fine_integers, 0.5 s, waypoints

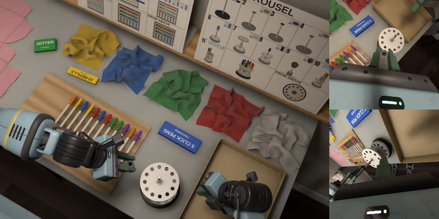R 625 -159 170, -10 51 -86, -11 -86 -50, 0. L 555 43 203, 41 -44 -80, -73 -69 0, 21. Base. Camera 406 -198 1163, 33 26 -91, 62 -79 0
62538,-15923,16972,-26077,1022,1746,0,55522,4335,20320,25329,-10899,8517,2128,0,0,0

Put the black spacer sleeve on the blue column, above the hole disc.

62550,-15944,16921,-26074,1024,1743,34,58159,-3914,21204,25310,-10875,8565,1145,2,-1,0
